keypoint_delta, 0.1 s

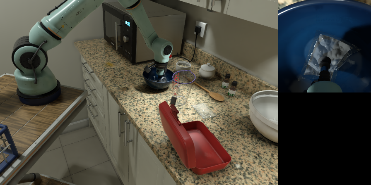R 128 573 968, 0 100 0, -78 0 62, 0. Camera 592, 2 55 83, 100 -4 0

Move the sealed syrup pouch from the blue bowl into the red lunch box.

R499498500500500499500500499
